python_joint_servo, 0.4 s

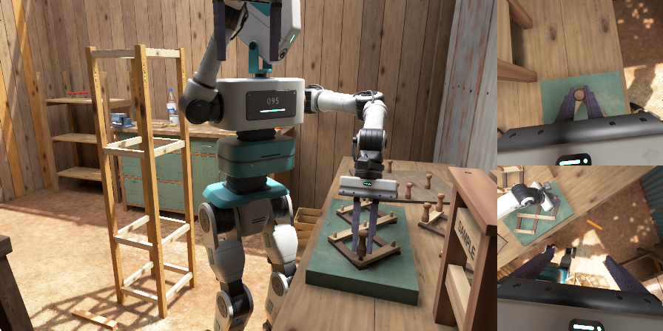R joints 164 -18 147 63 25 111 160, 405 -241 544, 0 0 -100, 0 -100 0, 128. L joints 91 2 -104 54 -81 59 2, 618 -54 101, 23 -26 -94, -76 -65 0, 22. Torso joints 370. Base. Camera 1126 -659 515, -83 48 -27, 50 87 -1
right.servo_j([2.869, -0.319, 2.558, 1.102, 0.444, 1.940, 2.786])
right.gripper.move(0.128)
left.servo_j([1.592, 0.031, -1.821, 0.946, -1.420, 1.029, 0.037])
left.gripper.move(0.022)
torso.move(0.370)
base.move(0.000, 0.000, 0.000)

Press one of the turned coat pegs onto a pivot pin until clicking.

right.servo_j([2.867, -0.318, 2.558, 1.099, 0.444, 1.941, 2.787])
left.servo_j([1.581, 0.020, -1.817, 0.914, -1.413, 1.033, 0.013])
left.gripper.move(0.000)
